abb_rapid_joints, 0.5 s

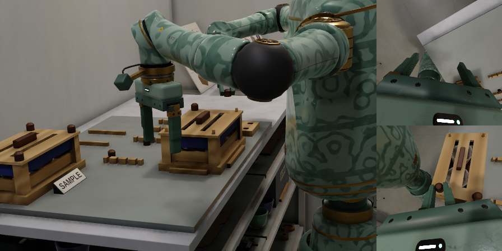R joints 96 82 -94 133 -72 69 -85, 316 -188 172, -18 72 -67, 97 24 -1, 20. L joints 101 74 -83 123 136 -120 -49, 400 337 180, 0 0 -100, 65 -76 0, 96. Torso joints 287. Base. Camera 165 1401 500, 16 -95 -26, -99 -15 -5
T_ROB_R: MoveAbsJ [95.9,81.5,-93.7,133.3,-71.7,69.5,-84.7], vmax, fine, tool0;
T_ROB_R: g_MoveTo 19.9;
T_ROB_L: MoveAbsJ [100.6,74.3,-82.6,123.3,135.7,-119.6,-49.1], vmax, fine, tool0;
T_ROB_L: g_MoveTo 96.5;
Set_torso [286.6];
Set_base [0.0,0.0,0.0];

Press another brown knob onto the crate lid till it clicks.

T_ROB_R: MoveAbsJ [94.4,79.1,-97.5,135.5,-73.5,68.0,-87.8], vmax, fine, tool0;
T_ROB_R: g_MoveTo 0.0;
T_ROB_L: MoveAbsJ [100.9,74.3,-82.5,123.3,136.1,-119.8,-49.0], vmax, fine, tool0;
Set_torso [285.1];
Set_base [0.0,-0.1,0.0];
